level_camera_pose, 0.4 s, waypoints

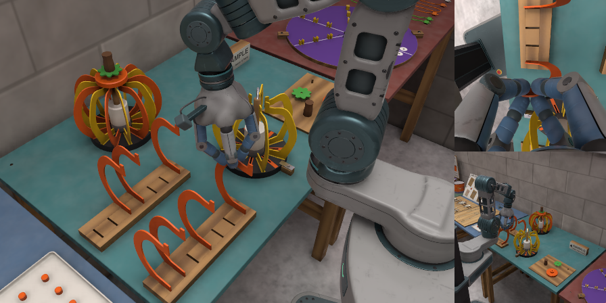R 12 583 607, 16 98 -13, -10 14 98, 9, tips 0 -14 158, 15 0 157, 0 14 158, -15 0 158. Base. Camera 748, 0 69 73, 100 -1 0
R503646402516598487490514598009t500500500i500500500m500500500r500500500 B500500500

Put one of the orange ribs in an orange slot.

R503646402516598487490514598000t500512493i483500491m500482490r518500490
